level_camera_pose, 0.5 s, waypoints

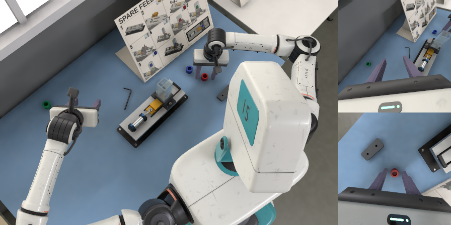R 200 1173 652, 0 100 0, -100 0 1, 55. L -230 979 434, 3 77 64, 100 0 -5, 62. Base. Camera 1197, 4 92 38, 100 -4 0
R550793413500600500400500501055 L443745359503577564600500495062 B500500500

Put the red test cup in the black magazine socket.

R550793413500600500400500501000
